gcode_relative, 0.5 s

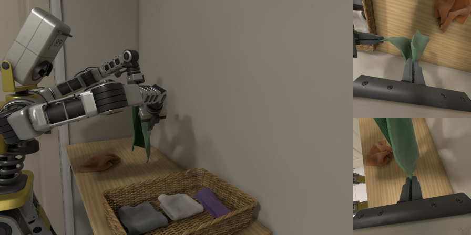R 523 -43 262, 8 60 -80, 99 1 10, 3. L 509 99 373, 14 -11 -98, -4 99 -11, 3. Base. Camera 181 -1028 532, 43 88 -21, 90 -43 4

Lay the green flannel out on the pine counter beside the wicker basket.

T1 G91 G1 X7.8 Y-19.8 Z6.9 A-5.8 B-1.6 C-0.7 S0.0
T2 G91 G1 X8.7 Y-7.3 Z-8.0 A4.1 B-0.7 C-14.8 S0.4
